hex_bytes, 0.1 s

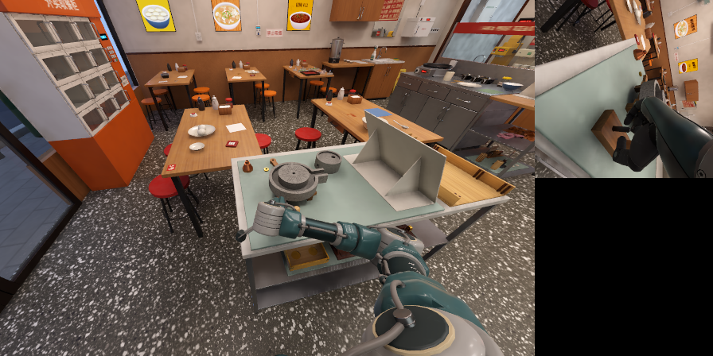R 52 542 397, 48 86 15, -31 0 95, 12, tips 17 27 106, 18 65 108, 6 43 74, -10 40 66, -21 39 60. Base. Head -25 40. Camera 1396, 0 65 76, 100 0 0

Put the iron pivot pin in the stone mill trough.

800800800800800800F038008008008007F2802800800800800800800800800800800800800800800
